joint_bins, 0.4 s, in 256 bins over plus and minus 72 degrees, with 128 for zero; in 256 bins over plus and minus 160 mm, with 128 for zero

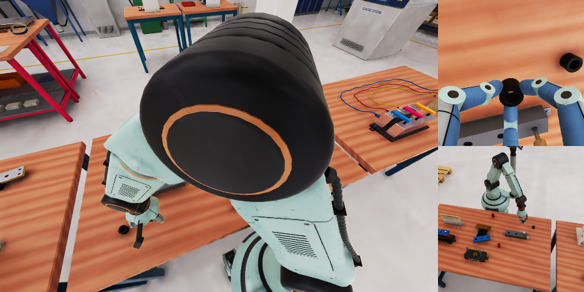R joints -53 22 121 -9 26 11, 264 360 72, 9 12 -99, 64 76 15, 22, tips 0 -19 146, 17 10 146, -17 9 146. Torso joints 312. Base. Head -20 52. Camera 40 184 658, 58 -21 -78, -35 -94 0

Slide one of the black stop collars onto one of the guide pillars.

140 121 137 122 116 130 14 128 128 128 128 128 128 128 128 128 128 128 128 128 128 128
